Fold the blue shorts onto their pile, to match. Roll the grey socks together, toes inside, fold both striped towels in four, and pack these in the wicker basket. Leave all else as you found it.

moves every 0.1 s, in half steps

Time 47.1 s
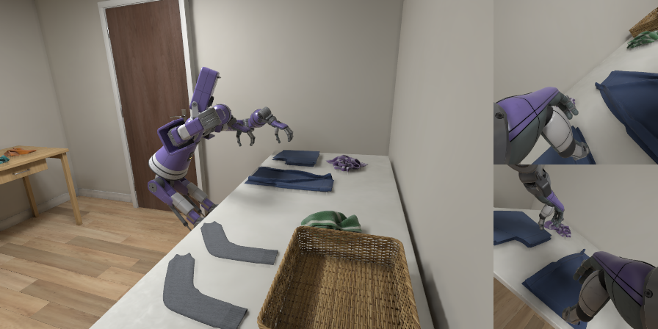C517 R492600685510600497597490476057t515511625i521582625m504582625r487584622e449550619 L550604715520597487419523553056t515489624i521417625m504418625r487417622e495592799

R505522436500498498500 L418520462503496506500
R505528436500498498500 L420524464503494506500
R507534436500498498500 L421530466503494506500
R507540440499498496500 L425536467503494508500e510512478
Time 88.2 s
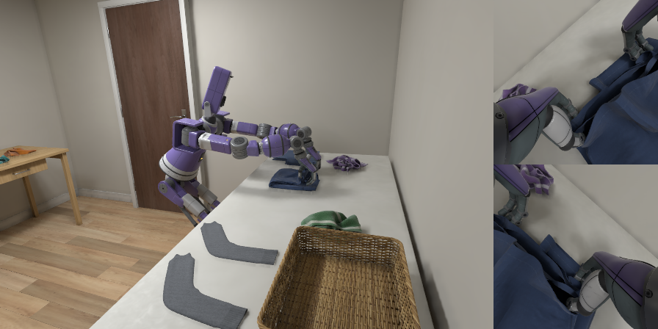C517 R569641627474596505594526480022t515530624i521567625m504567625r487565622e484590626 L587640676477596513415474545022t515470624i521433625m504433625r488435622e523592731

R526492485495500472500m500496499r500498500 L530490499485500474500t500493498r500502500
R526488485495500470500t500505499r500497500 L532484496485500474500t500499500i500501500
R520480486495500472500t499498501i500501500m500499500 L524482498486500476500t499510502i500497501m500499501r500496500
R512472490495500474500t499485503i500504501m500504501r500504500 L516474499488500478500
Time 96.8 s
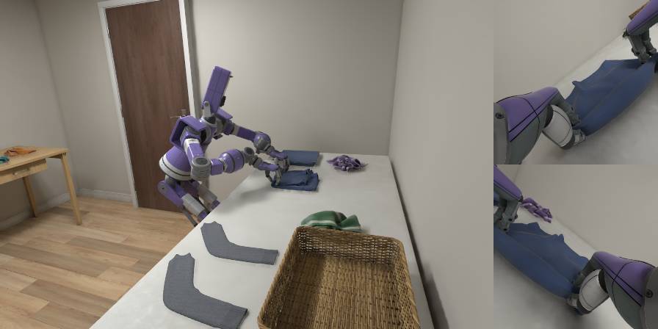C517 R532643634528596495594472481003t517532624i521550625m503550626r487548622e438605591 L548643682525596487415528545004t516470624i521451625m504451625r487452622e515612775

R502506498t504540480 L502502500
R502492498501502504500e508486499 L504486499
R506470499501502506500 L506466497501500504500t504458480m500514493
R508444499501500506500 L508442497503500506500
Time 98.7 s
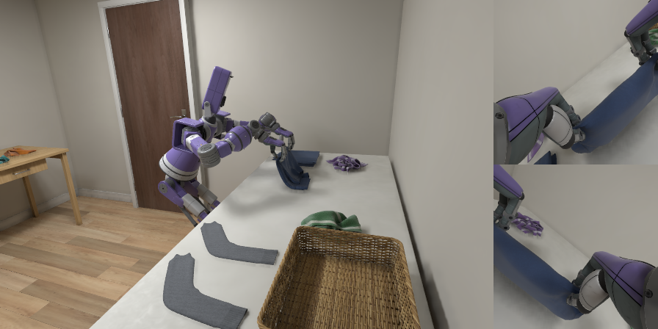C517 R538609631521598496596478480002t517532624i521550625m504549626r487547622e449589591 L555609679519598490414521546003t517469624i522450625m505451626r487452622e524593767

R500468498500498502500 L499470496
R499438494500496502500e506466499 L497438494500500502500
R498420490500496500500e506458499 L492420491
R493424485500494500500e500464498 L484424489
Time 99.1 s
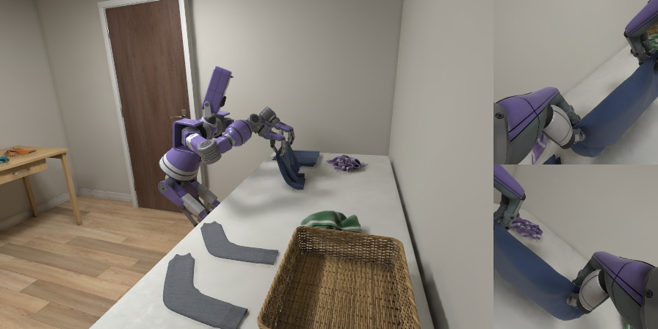C517 R538599630520598496596479482002t517532624i521550625m504549626r487547622e450584591 L554599678518598490414521546003t517469624i522450625m505451626r487452622e525588763

R493426483500494500500e498466498 L479426485
R490428479500494500500 L475428484
R488430476500492500500 L470430481
R485434472500492500500 L464434478
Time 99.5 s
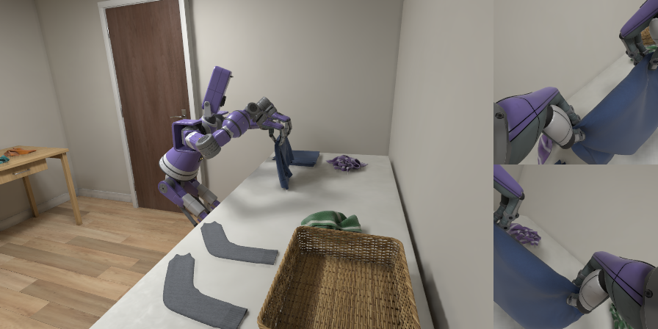C517 R536584626521598497597479487002t517532624i521550625m504549626r487547622e449577590 L549584675518598490414521546003t517469624i522450625m505451626r487452622e526579757

R482444467500492500500 L455444474e499450462
R479452465500490500500 L448452471500500502500e495434472
R471460465500490500500e485492495 L438460471e490424477
R464468468500490500500e465488488 L434468471503500504500e486426478
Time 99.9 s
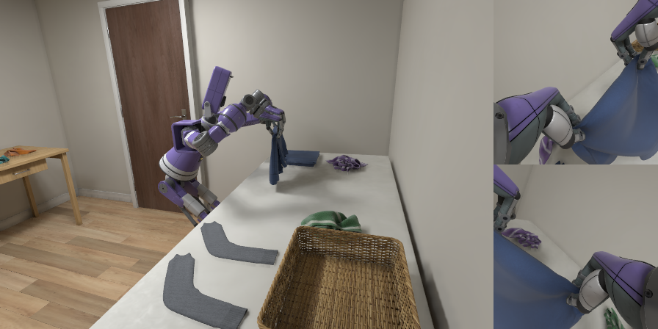C517 R532574619521598499598479493002t517532624i521550625m504549626r487547622e445574589 L539574669518598491413520546003t517469624i522450625m505451626r487452622e525566750

R460476471500490500500 L430476474e482426481
R457480473500492500500 L428480474503500504500e478426482
R455482476500492500500 L427480477501500504500e474428482
R451484476500492500500 L429484476e475442474
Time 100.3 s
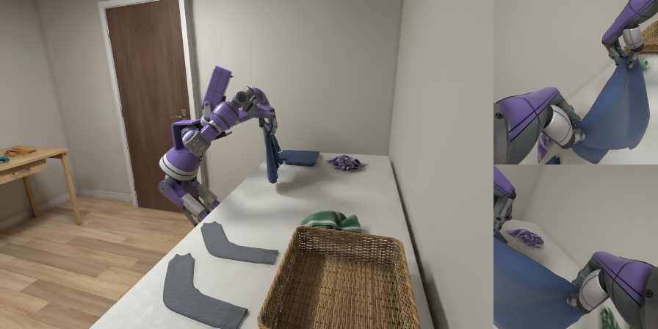C517 R523569613521598500598479499002t517532624i521550625m504549626r487547622e436573586 L524569664516598492413518546003t517469624i522450625m505451626r487452622e521551746

R451488478500492502500 L429486478501502504500e479462465
R451488478500494500500 L425488477e482474455
R451492478500494500500 L425492479501500504500e485486448
R449492479500494500500 L425494479
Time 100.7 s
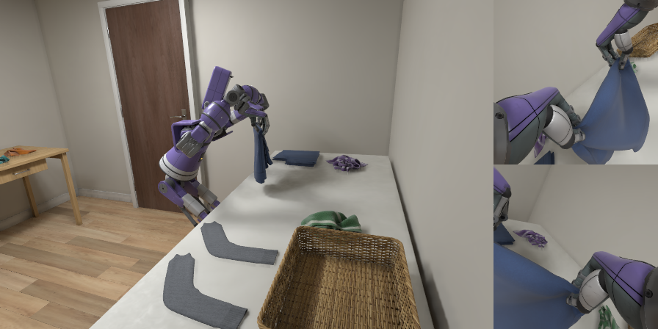C517 R513567609521598501598479504002t517532624i521550625m504549626r487547622e427573584 L509567659514599492413516546003t517469624i522450625m505451626r487452622e517545737

R454496482500494502500 L434496481502500502500
R461498485500494502500 L440496484502502502500
R472498489 L455498488
R480498491500498500500 L470498491500500502500e491502473
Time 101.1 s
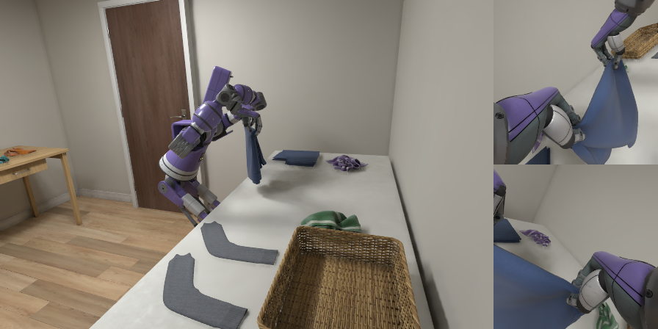C517 R505567606521598502598479508002t517532624i521550625m504549626r487547622e419574583 L497567656513599493413514547003t517468624i522450626m505451626r487452622e513542729

L485500497e496508480
R498500498
hold
hold
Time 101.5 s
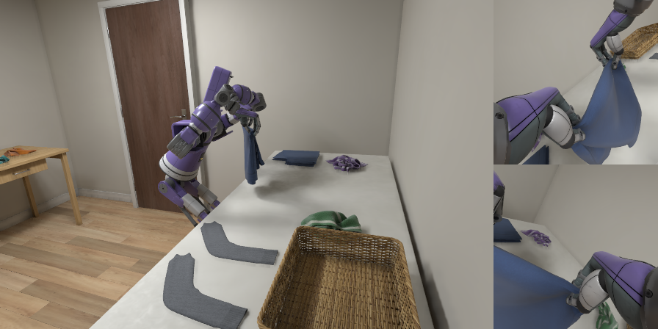C517 R504567605521598502597479508002t517532624i521550625m504549626r487547622e418574583 L495567655512599494413514546003t517468624i522450626m505451626r487452622e513543726

hold
hold
hold
hold
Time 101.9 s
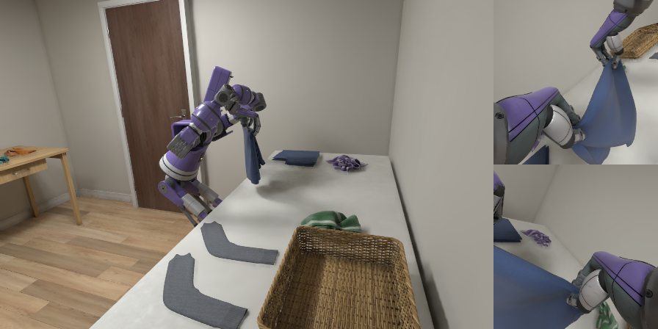C517 R504567605521598502597479508002t517532624i521550625m504549626r487547622e418574583 L495567655512599494413514547003t517468624i522450626m505451626r487452622e513543727

hold
hold
B501499505
B503497513
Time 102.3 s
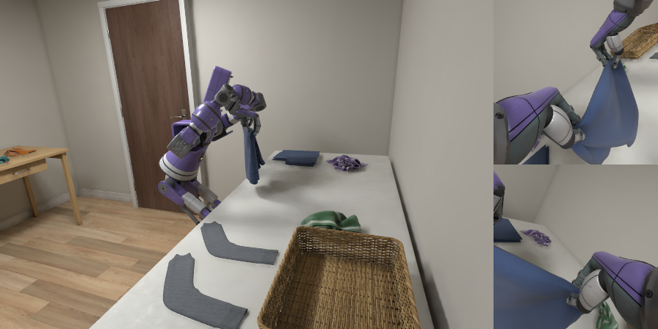C517 R504567605521598502597479509002t517532624i521550625m504549626r487547622e419574583 L495567656512599494412514546003t517468624i522450626m505451626r487452622e513543727

B505495523
B508492533
B510490542
B512489551
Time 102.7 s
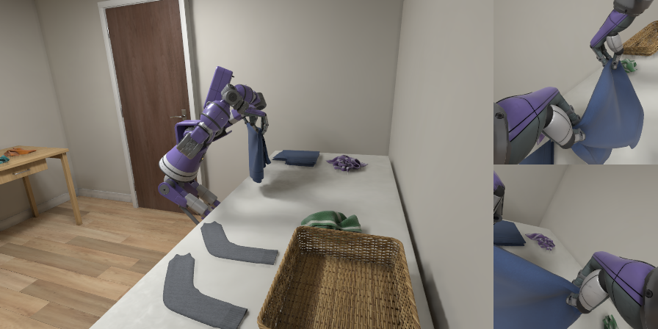C517 R515567610520598503596479517002t517532624i521550625m504549626r487547622e432574580 L502567660513599495409514538003t517468624i522450626m505451626r487452622e513543732

B514488559
B516486566
B518485571
B519483577
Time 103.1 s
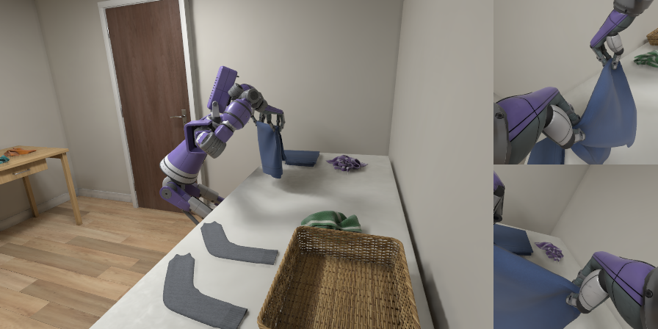C517 R537567624519598507592479535002t518532624i521550625m504549626r487547622e461574579 L514567670514599497403514521003t517468624i522450626m505451626r487452622e512543743

B520483579
B521482583
B521482584
B521482586
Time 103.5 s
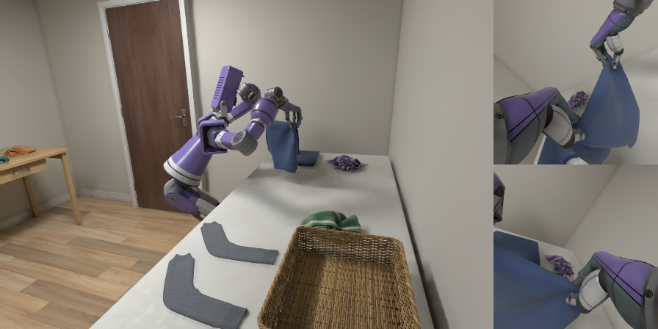C517 R560567646517598511581479555002t518532624i521550625m504548626r487547622e497574585 L528567686514599500401514498003t517468624i522450626m505451626r487452622e509543757

Rt502540480 B521482586
B520483583
B519484578
B519484576
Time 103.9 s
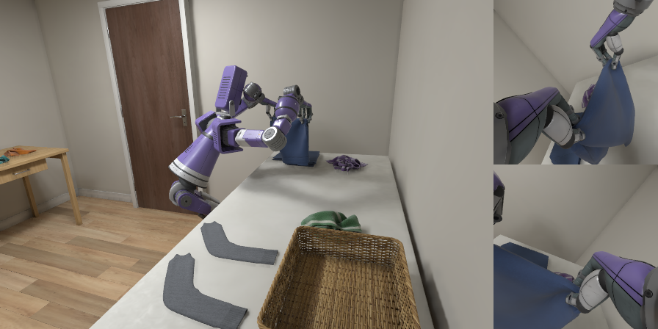C517 R578567675514598515565479573002t519532624i521550626m504548626r487547622e531574600 L537567705513599504404514474003t517468624i522450626m505451626r487452622e501543770

B517485569
B515486563
Rt502540480 B514488557
B512490549
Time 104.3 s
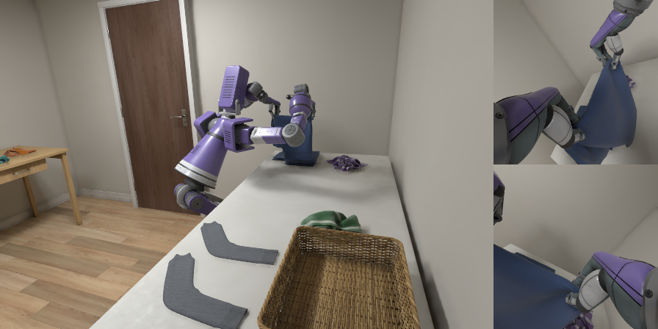C517 R587567699511598518551479584001t519532624i521550626m504548626r487547622e555574617 L541567722512599506411514457003t517468624i522450626m505451626r487452622e494543778

B509492539
B507493531
B505495521
B503497510
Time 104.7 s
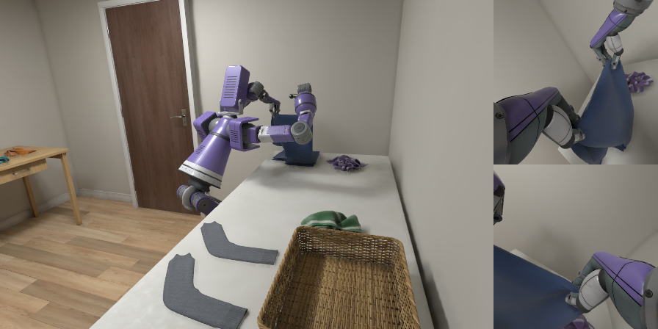C517 R590567712509598518543479588001t519532624i521550626m504548626r487547622e565574627 L542567730512599507415514448003t516468624i522450626m505451626r487452622e490543782

hold
hold
hold
hold
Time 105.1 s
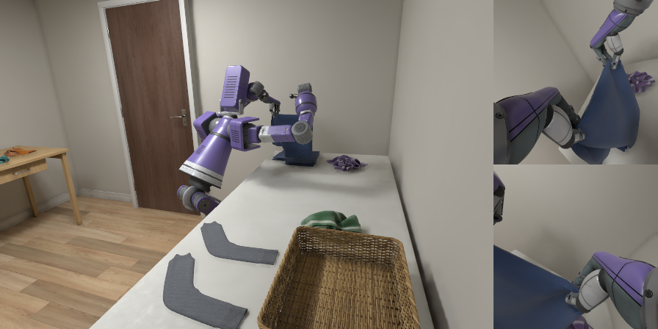C517 R590567712509598519542479588001t520532624i521550626m504548626r487547622e566574628 L542567730512599507416514448003t516468624i522450626m505451626r487452622e490543782

hold
R500500500 L500500500
hold
hold
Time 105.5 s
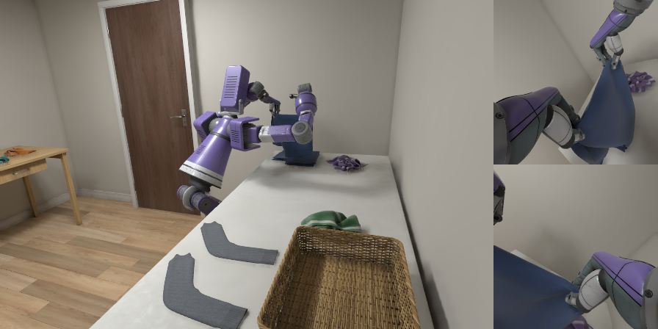C517 R590567713509598519542479588001t520532624i521550626m504548626r487547622e566574628 L542567730512599507416514448003t516468624i522450626m505451626r487452622e490543782

hold
hold
hold
hold
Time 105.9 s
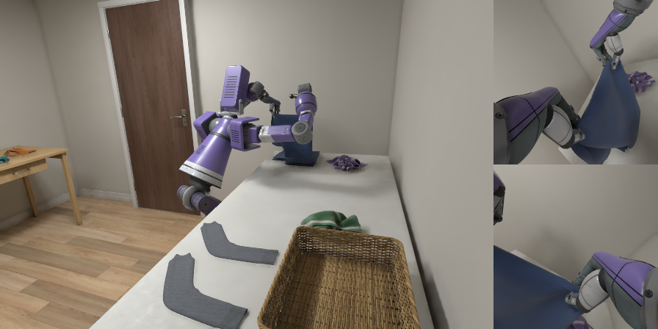C517 R590567713509598519542479588001t520532624i521550626m504548626r487547622e566574628 L542567730512599507416514448003t516468624i522450626m505451626r487452622e490543782

hold
hold
hold
hold
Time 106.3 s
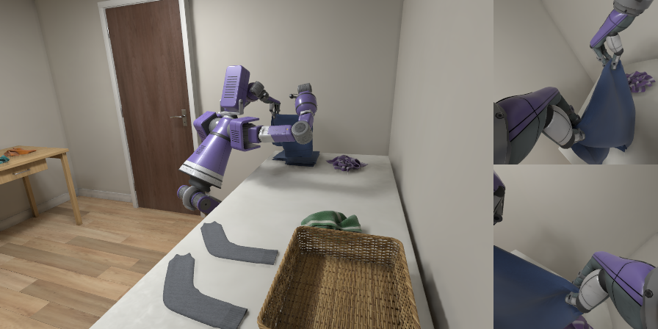C517 R590567713509598519542479588001t520532624i521550626m504548626r487547622e566574628 L542567730512599507416514448003t516468624i522450626m505451626r487452622e490543782

hold
hold
hold
hold
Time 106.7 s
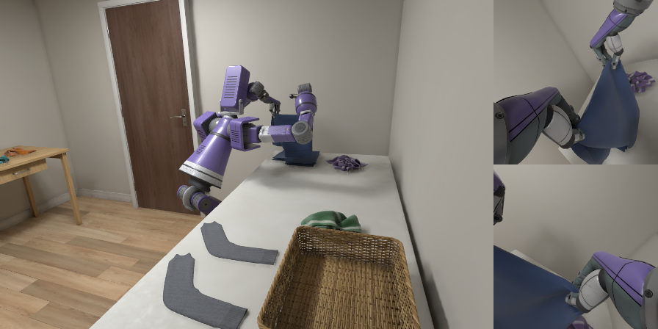C517 R590567713509598519542479588001t520532624i521550626m504548626r487547622e566574628 L542567730512599507416514448003t516468624i522450626m505451626r487452622e490543782

hold
hold
hold
hold
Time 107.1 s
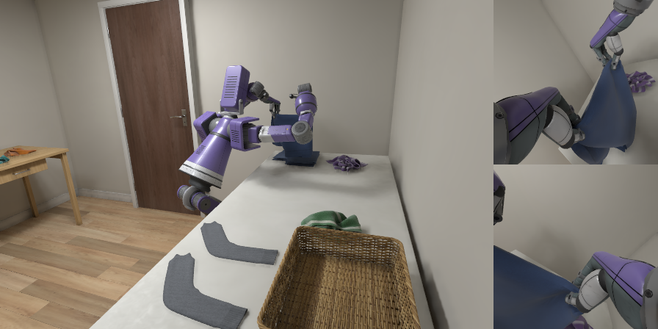C517 R590567713509598519542479588001t520532624i521550626m504548626r487547622e566574628 L542567730512599507416514448003t516468624i522450626m505451626r487452622e490543782

hold
hold
hold
hold
